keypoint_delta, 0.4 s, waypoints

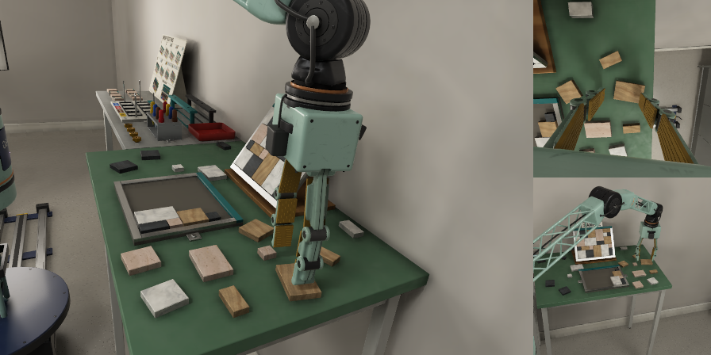R 70 331 497, -2 100 2, 29 2 -96, 86. Base. Camera 384, 3 38 92, 100 -8 0

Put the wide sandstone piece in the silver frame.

R510502488508501498502497496 B500501500
